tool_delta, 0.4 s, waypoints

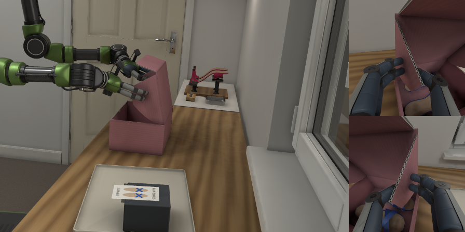R -83 340 1453, 92 32 22, 23 0 -97, 4, tips 0 -8 141, 12 15 145, -12 10 144. L -60 338 1703, 86 32 -40, -42 0 -91, 4, tips 0 8 142, 12 -15 146, -12 -11 144. Base. Camera 555, 2 27 96, 100 -9 0

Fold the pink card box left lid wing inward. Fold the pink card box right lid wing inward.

R454490485503517499496t500503499i500491498m500498500 L453510485497518500496t500495498i500510497m500503499 B500500500
